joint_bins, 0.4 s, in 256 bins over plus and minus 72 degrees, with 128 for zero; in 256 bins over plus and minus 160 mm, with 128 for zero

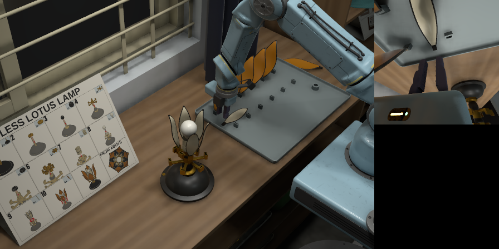R joints -14 54 -11 109 22 23 -111, 542 45 59, 0 0 -100, -100 7 0, 19. Torso joints 533. Base. Camera -202 1042 1139, 50 -55 -67, -73 -69 2

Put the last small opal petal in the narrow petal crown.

129 131 130 128 129 125 128 67 128 128 128 128
